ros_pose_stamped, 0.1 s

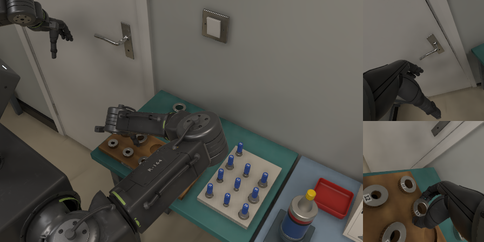R 469 58 30, 7 -13 -99, 91 42 0, 37, tips 13 13 104, 20 62 105, 5 63 104, -9 36 47, -18 35 43. L 460 351 266, -1 -1 -100, -92 -40 1, 81, tips 13 10 103, 18 -89 104, 3 -90 105, -11 -90 102, -24 -88 86. Base. Camera -6 -483 846, 55 43 -72, 61 -79 0
right_pose: {position: {x: 0.4691, y: 0.0584, z: 0.0295}, orientation: {x: 0.535, y: 0.841, z: -0.038, w: 0.064}}
right_gripper: {position: 0.0372}
right_thumb: {thumb_x: 0.0127, thumb_y: 0.0129, thumb_z: 0.1042}
right_index: {index_x: 0.0197, index_y: 0.0623, index_z: 0.1053}
right_middle: {middle_x: 0.0048, middle_y: 0.0630, middle_z: 0.1042}
right_ring: {ring_x: -0.0087, ring_y: 0.0363, ring_z: 0.0470}
right_little: {little_x: -0.0182, little_y: 0.0347, little_z: 0.0426}
left_pose: {position: {x: 0.4599, y: 0.3509, z: 0.2660}, orientation: {x: 0.835, y: -0.550, z: -0.002, w: 0.004}}
left_gripper: {position: 0.0806}
left_thumb: {thumb_x: 0.0126, thumb_y: 0.0103, thumb_z: 0.1033}
left_index: {index_x: 0.0177, index_y: -0.0891, index_z: 0.1042}
left_middle: {middle_x: 0.0033, middle_y: -0.0895, middle_z: 0.1052}
left_ring: {ring_x: -0.0105, ring_y: -0.0901, ring_z: 0.1021}
left_little: {little_x: -0.0237, little_y: -0.0879, little_z: 0.0857}
base: {forward: 0.0000, left: 0.0000, turn_left: 0.000}

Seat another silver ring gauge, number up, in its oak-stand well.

right_pose: {position: {x: 0.4699, y: 0.0574, z: 0.0427}, orientation: {x: 0.535, y: 0.842, z: -0.041, w: 0.060}}
right_gripper: {position: 0.0224}
right_thumb: {thumb_x: 0.0130, thumb_y: 0.0295, thumb_z: 0.1012}
right_index: {index_x: 0.0188, index_y: 0.0547, index_z: 0.1043}
right_middle: {middle_x: 0.0050, middle_y: 0.0559, middle_z: 0.1033}
right_ring: {ring_x: -0.0088, ring_y: 0.0365, ring_z: 0.0469}
right_little: {little_x: -0.0179, little_y: 0.0347, little_z: 0.0426}
left_pose: {position: {x: 0.4608, y: 0.3508, z: 0.2659}, orientation: {x: 0.835, y: -0.550, z: -0.002, w: 0.004}}
base: {forward: 0.0001, left: 0.0000, turn_left: -0.001}
